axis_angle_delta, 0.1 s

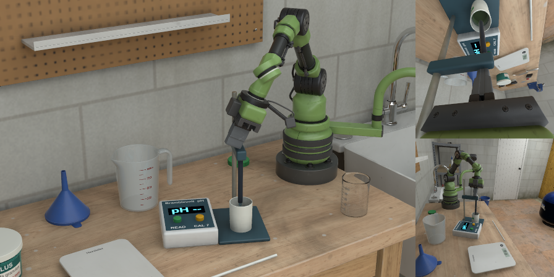R 377 -136 237, 16 -39 -91, 92 38 0, 0. Camera 1840 161 849, -90 -22 -38, -23 97 -1

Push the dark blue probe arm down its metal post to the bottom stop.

position: 0.0 0.0 -2.9; rotation: 0.43 -0.12 0.89 0.1; gripper: 0.0
